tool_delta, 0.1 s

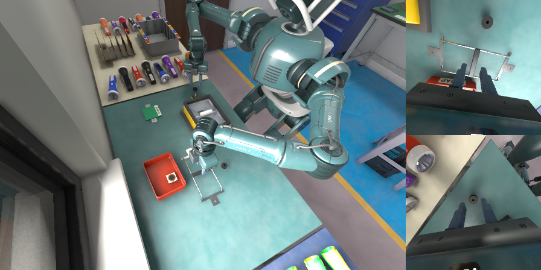R -4 640 812, 0 100 1, 99 0 -17, 35. L 31 626 325, 0 100 -1, 44 -1 -90, 31. Base. Camera 690, 4 80 60, 100 -5 0

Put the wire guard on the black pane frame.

L502501519 B500500500
